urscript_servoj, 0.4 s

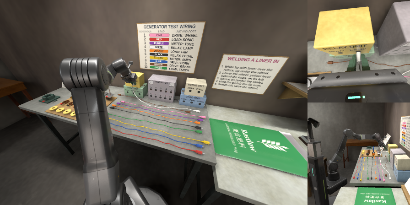R joints 31 38 58 -22 53 37, 590 -468 151, 30 -53 -80, -87 -50 0, 15. Torso joints 240. Base. Head -42 34. Camera -104 -59 500, 61 -56 -57, -67 -74 0
servoj([0.5449, 0.6564, 1.0173, -0.3787, 0.9185, 0.6476])
rq_move(221)
set_torso([0.240])
set_base([0.000, 0.000, 0.0000])
set_head([-0.7387, 0.6015])

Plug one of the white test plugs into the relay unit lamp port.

servoj([0.5523, 0.6757, 0.9912, -0.3804, 0.9091, 0.6410])
rq_move(254)
set_base([0.000, 0.000, -0.0003])
